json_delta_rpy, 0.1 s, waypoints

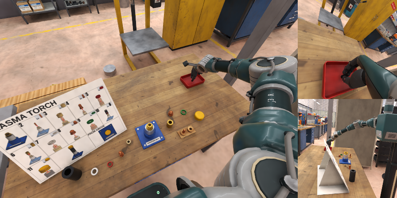R 596 -570 41, 0 0 -100, 82 -57 0, 3, tips 16 37 124, 24 54 125, 7 56 125, -10 43 56, -22 42 51. Base. Head -24 53. Camera 122 -36 658, 55 -24 -80, -40 -92 0

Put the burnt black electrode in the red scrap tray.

{"arm": {"position": {"x": 0.3, "y": -0.1, "z": -5.3}, "rotation": {"roll": -0.2, "pitch": -0.1, "yaw": 0.4}, "grip": 0.00, "thumb": {"thumb_x": -0.9, "thumb_y": 10.8, "thumb_z": -2.9}, "index": {"index_x": -1.0, "index_y": -2.1, "index_z": -0.3}, "middle": {"middle_x": -1.2, "middle_y": -8.8, "middle_z": -3.9}, "ring": {"ring_x": -0.2, "ring_y": -0.6, "ring_z": 0.6}, "little": {"little_x": 1.2, "little_y": -1.7, "little_z": 1.6}}, "base": {"forward": -0.1, "left": 0.1, "turn_left": 0.0}, "head": {"pan": 0.4, "tilt": -0.6}}
